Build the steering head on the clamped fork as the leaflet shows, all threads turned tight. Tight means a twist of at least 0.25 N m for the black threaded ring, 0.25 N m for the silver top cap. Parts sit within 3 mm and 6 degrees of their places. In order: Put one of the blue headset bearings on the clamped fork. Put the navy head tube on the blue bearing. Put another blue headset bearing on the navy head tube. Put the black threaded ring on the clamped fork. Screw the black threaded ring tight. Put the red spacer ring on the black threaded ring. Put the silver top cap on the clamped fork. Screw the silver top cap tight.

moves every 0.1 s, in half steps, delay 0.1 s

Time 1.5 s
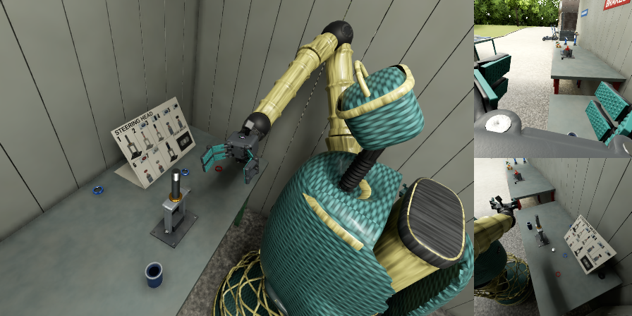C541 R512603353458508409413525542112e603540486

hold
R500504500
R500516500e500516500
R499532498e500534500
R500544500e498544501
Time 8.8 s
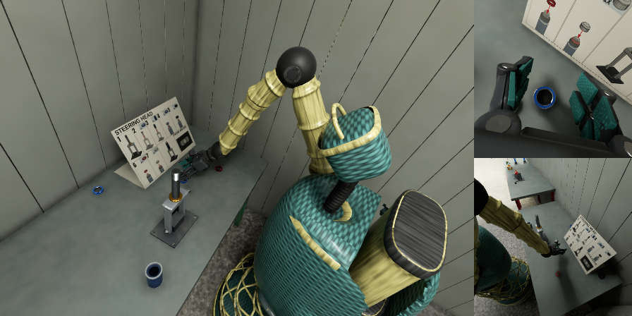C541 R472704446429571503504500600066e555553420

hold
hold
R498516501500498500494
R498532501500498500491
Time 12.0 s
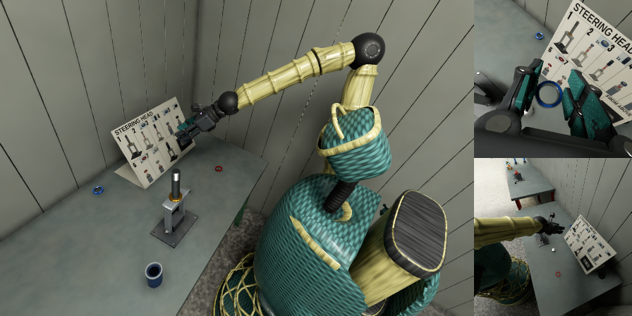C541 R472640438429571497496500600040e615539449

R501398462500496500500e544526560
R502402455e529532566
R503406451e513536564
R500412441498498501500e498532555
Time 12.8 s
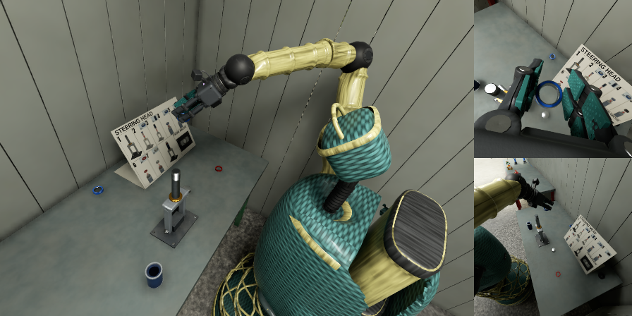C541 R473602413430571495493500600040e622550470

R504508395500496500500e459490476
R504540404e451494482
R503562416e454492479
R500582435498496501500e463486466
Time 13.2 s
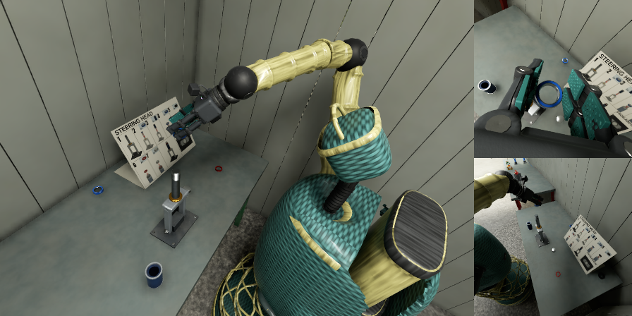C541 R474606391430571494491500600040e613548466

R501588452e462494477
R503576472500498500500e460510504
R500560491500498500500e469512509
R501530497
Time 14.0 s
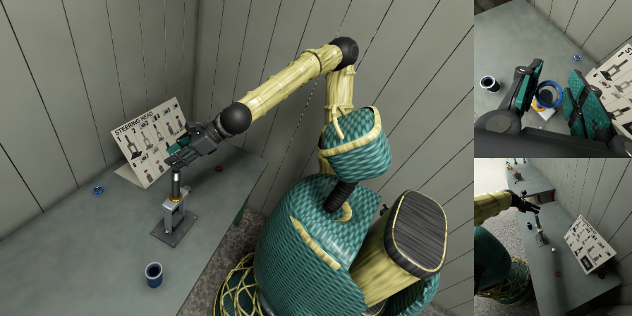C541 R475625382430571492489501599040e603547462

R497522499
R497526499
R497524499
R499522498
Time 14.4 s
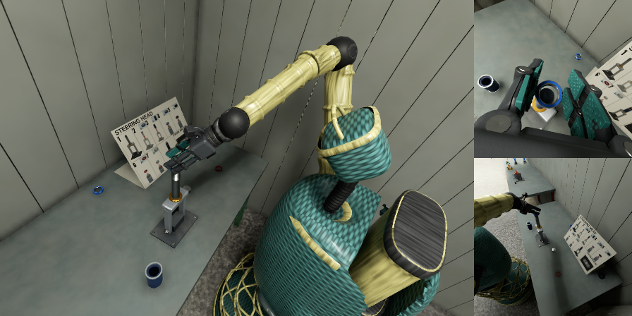C541 R474630382430571492489500599040e601547461

R500522500
R500526500
R500536500
R499552498
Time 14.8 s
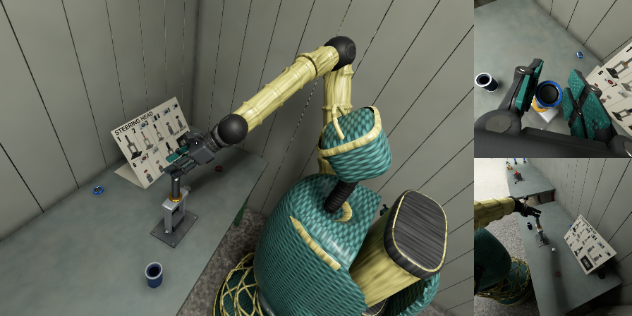C541 R474636382430571492489501599040e599547460

R498564501
R498572501
R498570501
R498572501
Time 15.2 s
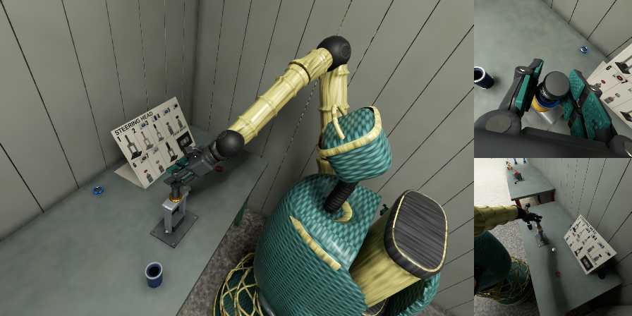C541 R475650382430571492489500599040e593547457

R498566501
R498550501
R498532501
R497522499
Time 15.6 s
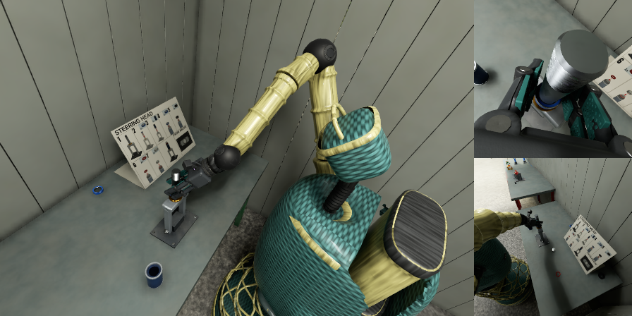C541 R475662382430571492489501599040e584552459

R497518499
R498508501
R498506501
hold
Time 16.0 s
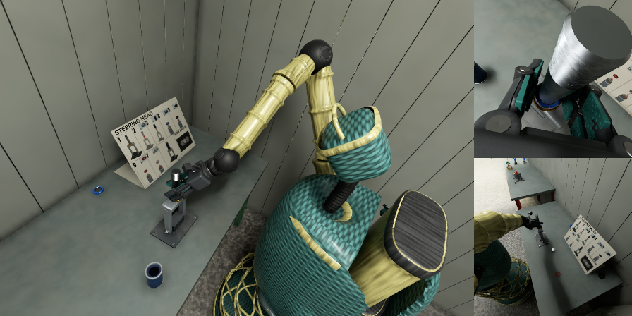C541 R475665382430571492489500599040e581553460

hold
R498504501500500500518
R498502501
hold
hold
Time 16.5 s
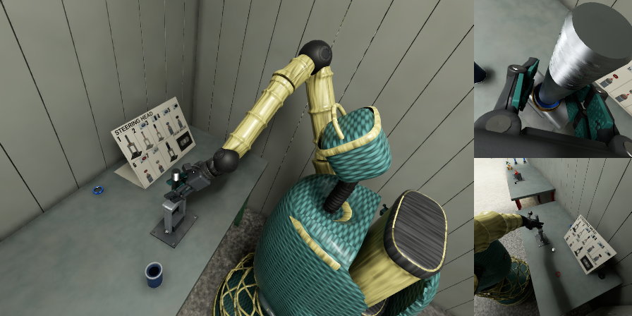C541 R474665382430571492489500599058e581553460

hold
hold
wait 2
R500470500
R500436500
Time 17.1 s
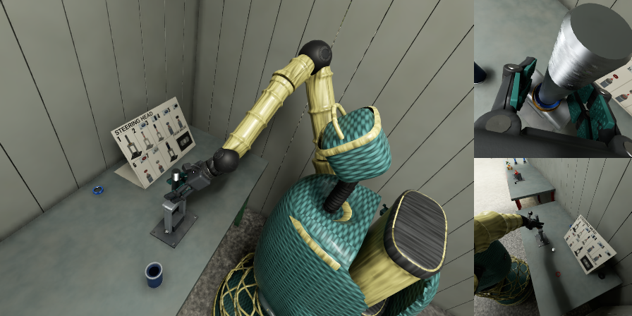C541 R474665382430571492489500599058e580554460

R504410498
R502398499
R500394500
R499400498
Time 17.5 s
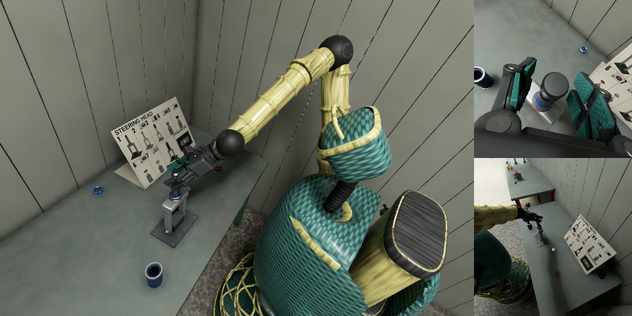C541 R474644382429570492489500599058e594546455

R499420494499498498500
R498446486500496496503
R493478459502492495500
R489508430503486492505
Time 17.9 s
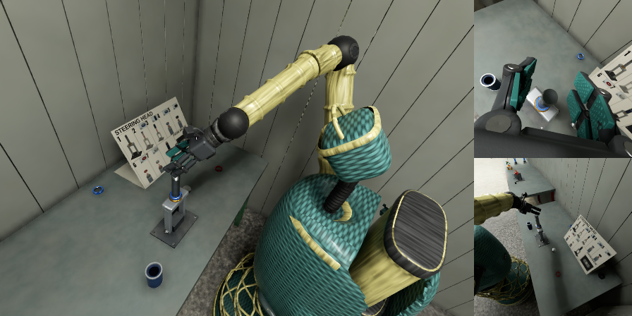C541 R474629380431572490487500599061e601546459

R488534412504482489500
R486548408506480489503
R489558409506480489500
R488562413504480489500
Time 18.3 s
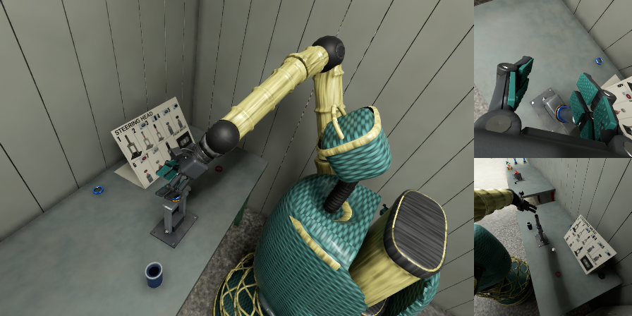C541 R472637361439578485473498596066e586547453

R490568417503480488500
R490574422503480488505
R489580426504478489500
R492584432504478489500
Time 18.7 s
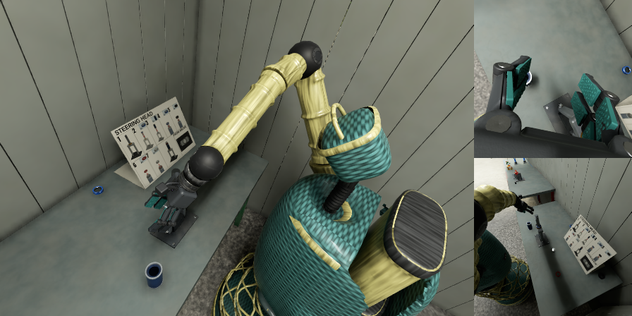C541 R470652343449584479459498591071e567553444

R491588440505480487503
R494594446505480487505e418550466
R494598457504480489500
R498596466504482489500
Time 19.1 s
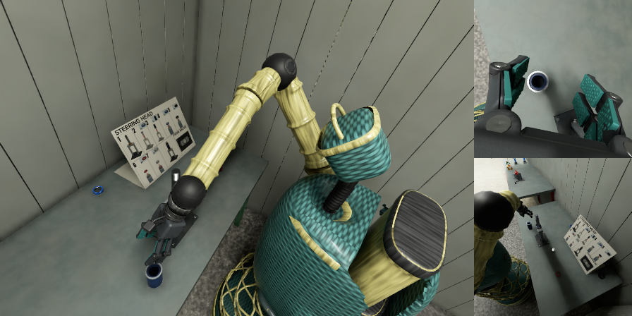C541 R468673330461589476445499583076e547563437

R498580481503486492500
R499562492502490495500
R501534497
hold
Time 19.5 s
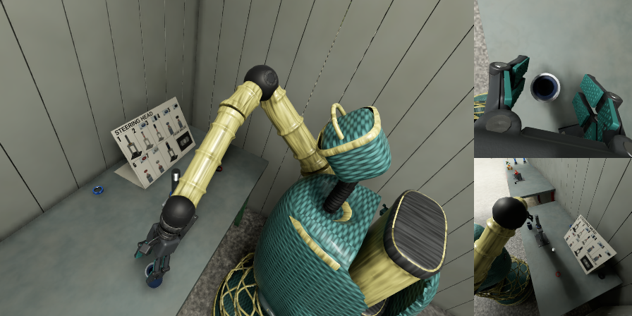C541 R468689326469591474437500577076e535574433

hold
hold
R505516498500500500492
R509532496
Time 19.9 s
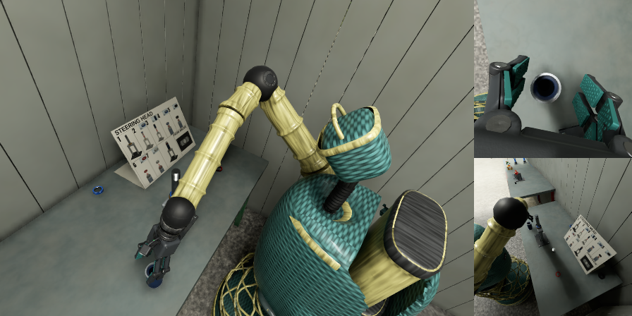C541 R468689326468591474437500577076e534575433

R507538497
R501538497e492500477
R499536498
R500532500
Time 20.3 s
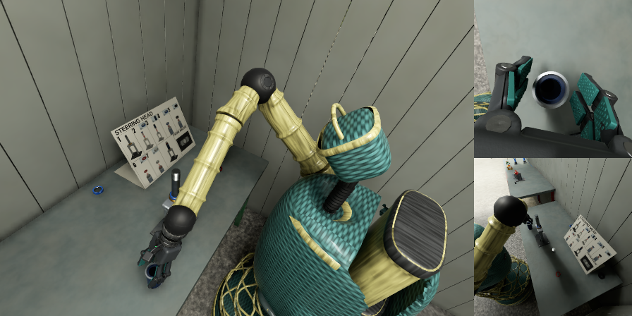C541 R469698325469591474437500577068e532575429

R501520502
hold
hold
hold
R500500500500500500460
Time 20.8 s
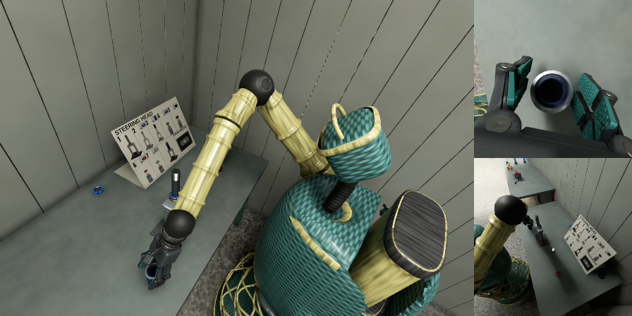C541 R469701325469591474437500577068e531576427

R500500500500500500460
R500500500500500500460
R500500500500500500460
R500500500500500500490
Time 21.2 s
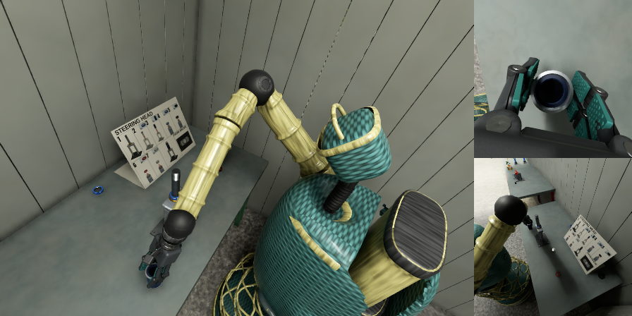C541 R469701326469591474437500577051e531576427

R500500500500500500490
R500484500500502500490
R502458504500506500500
R503430512500510500500
R503408523500514500500
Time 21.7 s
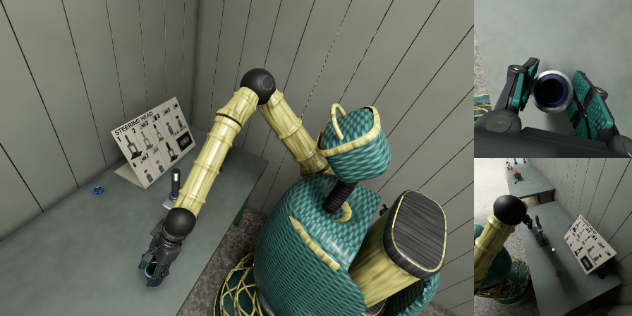C541 R469698326468591475438500579051e533574428

R503400531500516500500
R504400535500516500500e556460539
R505402541500516500500e558460538
R505404546500516500500e559466540
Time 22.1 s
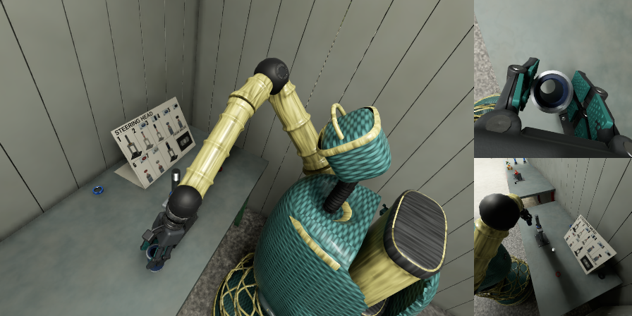C541 R470677332465591479448500585051e544566436

R506406550500516500500e560472542
R505408552500516500500e559476540
R505408552500516500500e558476538
R506410554500516500500e557478536
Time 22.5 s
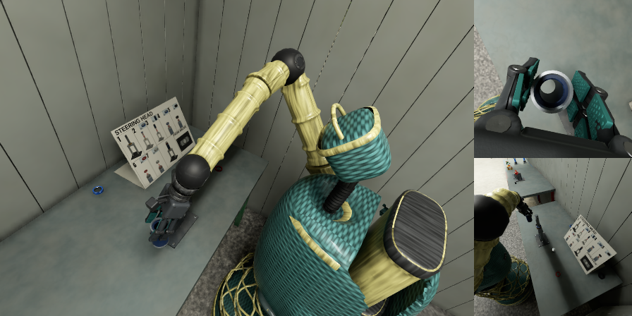C541 R471657343463591483459500591051e557560445

R506412559500516500500e558480533
R507414560500516500500e557482532
R506414563500516500500e557484530
R505416566500516500500
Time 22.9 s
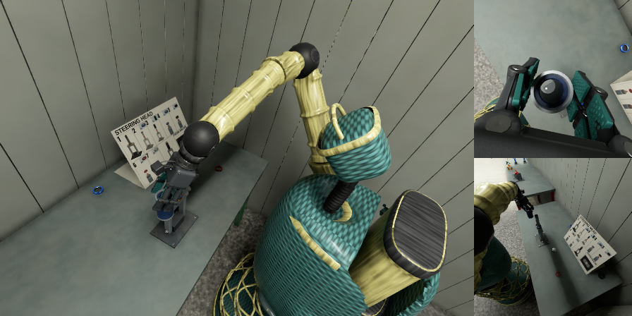C541 R472637355461591487470500595051e570555453

R506420567500516500500
R507422571502516499500
R507432571502516499500
R506450569500514500500
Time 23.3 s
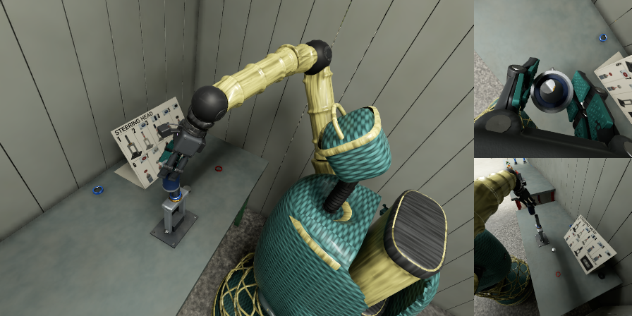C541 R473620370460591492481501598051e581553460

R504478555500510500500
R502508534
R499518513
R499510503500502500500
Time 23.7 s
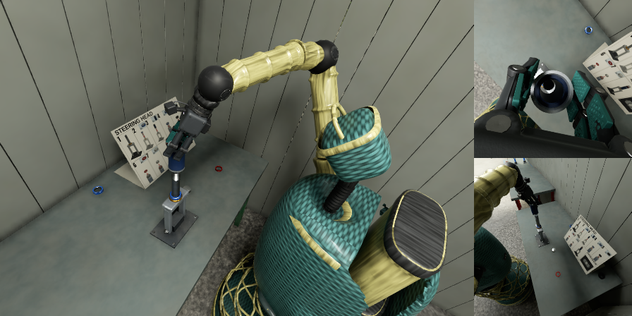C541 R475615382459591495488501599051e588554465

hold
hold
hold
R500508500
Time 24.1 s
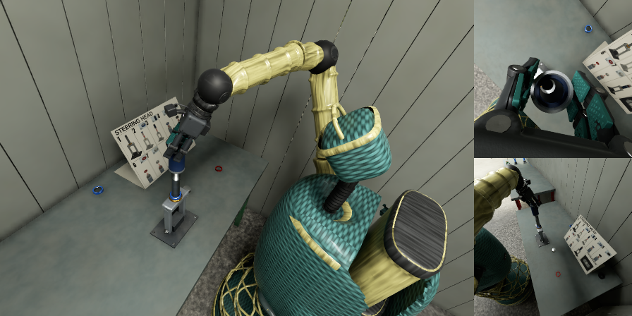C541 R474616382459591495489501599051e588554465

R499516498
R497518499
R500518500
R500524500
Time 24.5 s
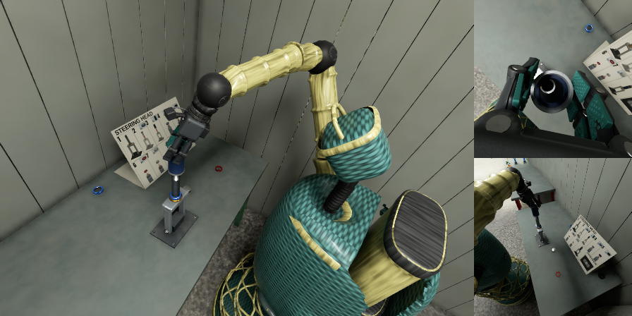C541 R474619382459591495489501599051e587554465

R500532500
R499548498
R499562498
R500568500
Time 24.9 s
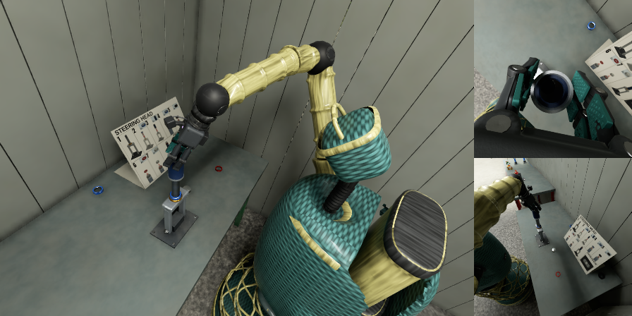C541 R474627382459591495489501599051e586555466

R500568500
R502566499
R500560500e485502491
R500544500
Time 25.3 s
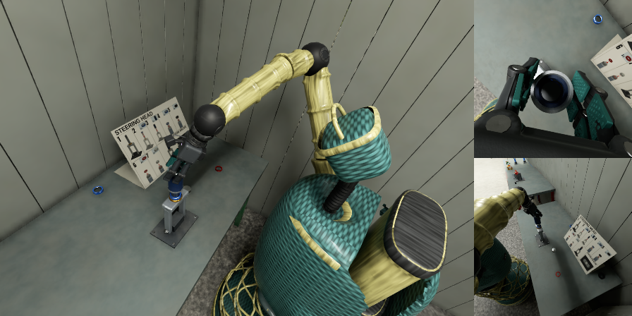C541 R474642382459591495489501599051e581557466

R500528500
R501520502
R501514502
R500506500
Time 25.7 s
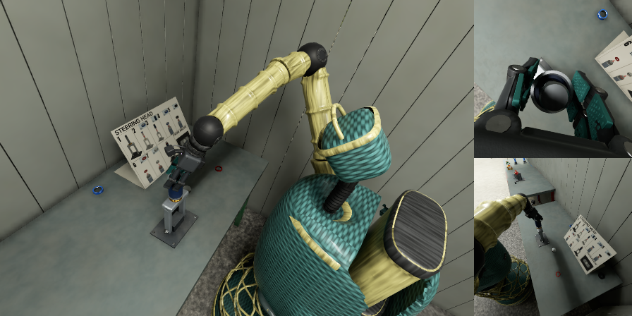C541 R474650382459591495489501599051e579557465

R500504500
hold
hold
R500502500500500500518
R500500500
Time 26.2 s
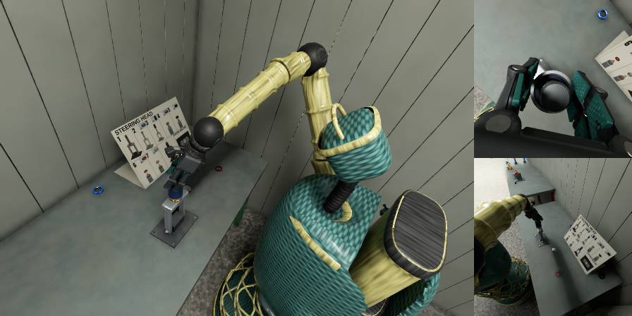C541 R474651382459591495489500599051e579557464

hold
hold
hold
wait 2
R500470500
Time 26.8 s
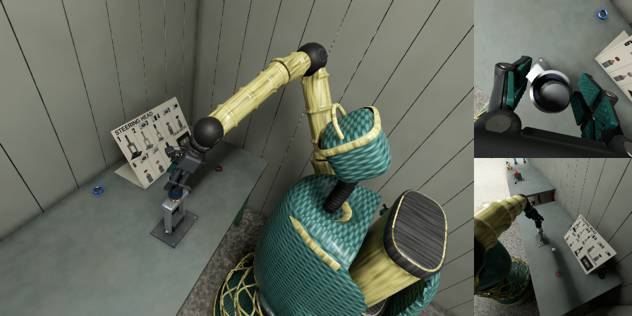C541 R474651382459591495489500599069e579557464

R500440500
R502420499
R500420500
R491438504
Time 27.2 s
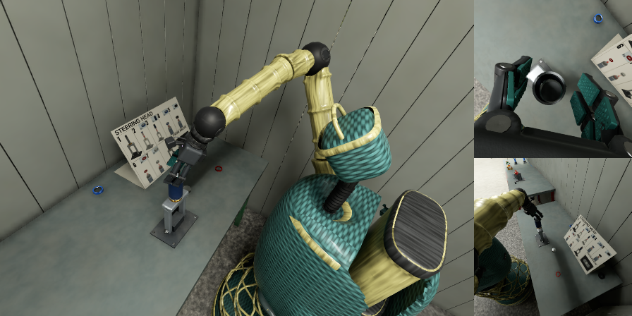C541 R474640382459591495489500599069e583556465

R479466507
R454500516500502500500
R430524524501504502500
R417540530501504502500
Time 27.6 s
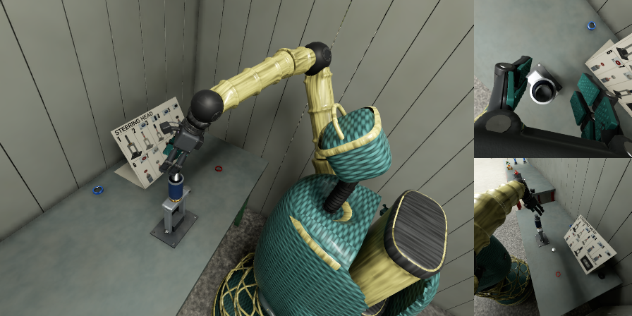C541 R469631384459591495490500599069e582557465

R413550531501504502500
R413554531499506503500
R413556530500506504500
R415558531502504504500
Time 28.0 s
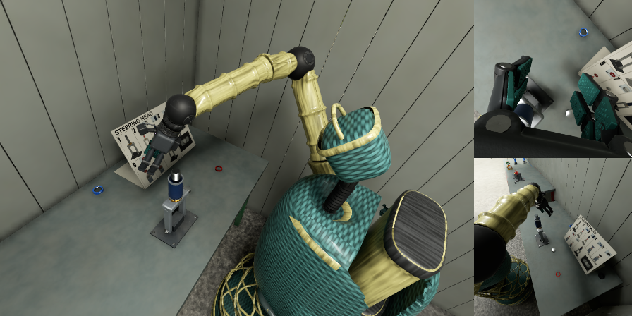C541 R450642391458591497493501600069e568563464

R415560531502504504500
R417562530500504504500
R417562530500504504497e442540486
R419562529502506504497
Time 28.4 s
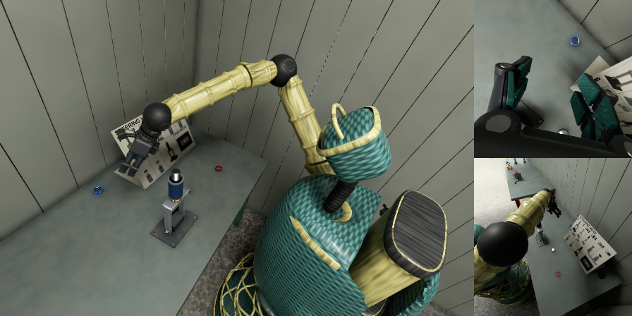C541 R432655397457590498496500600069e554572463

R419564529502506504500
R419566529
R420568531500504504500
R421570530500506504500
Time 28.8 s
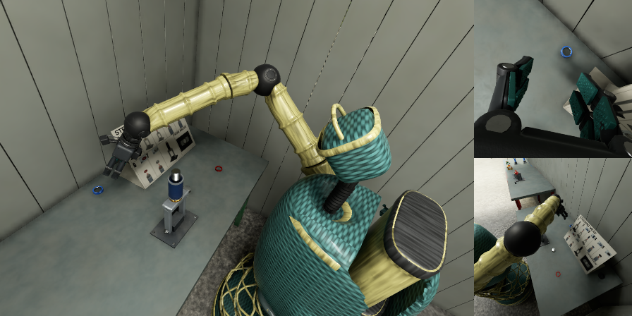C541 R414668403456590500499500600066e541583460

R422570527502506504500
R424572527502504504500
R427576528502504504500
R432578525500504504500
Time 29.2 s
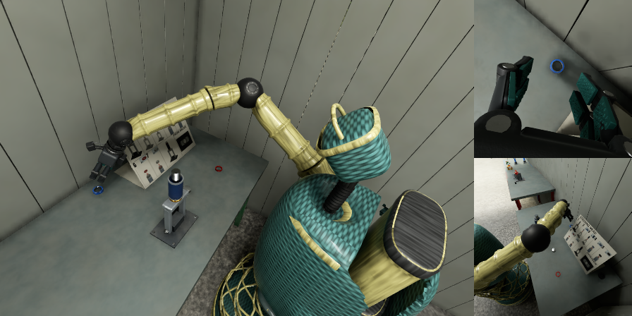C541 R397684409454589502503500600066e528598457

R438578523500504504500
R455570517502504504500e465552480
R474556509e478534484
R490530502e488518492
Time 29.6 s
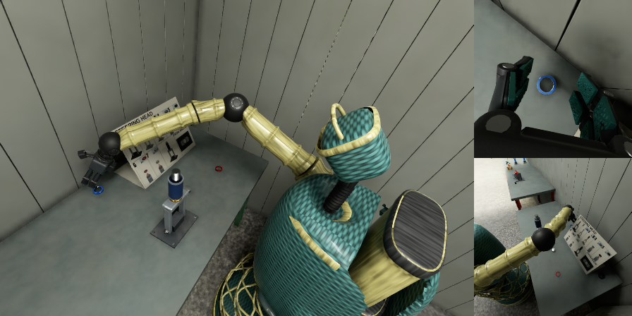C541 R384700414453588503506500600066e519613453

R498510501e497504499
Re500498500
hold
R499502498500500500494
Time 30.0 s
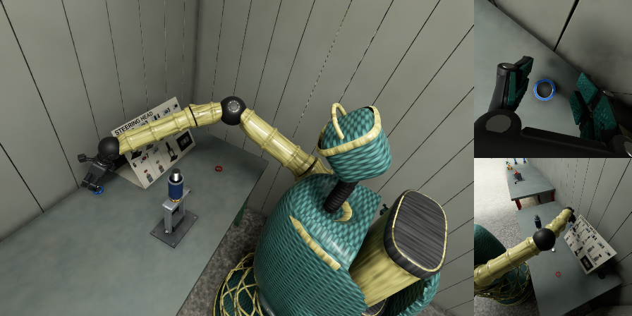C541 R382704415452588503506499600066e517615453

R498514495
R496526491498500501494
R497532493
R499530498
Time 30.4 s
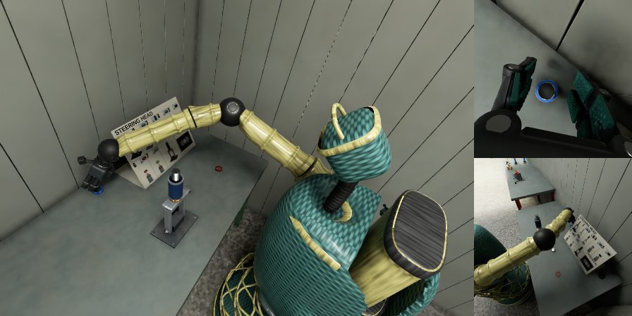C541 R382707414452588503506500600057e516617452

R500524500
R500520500
R500512500
hold
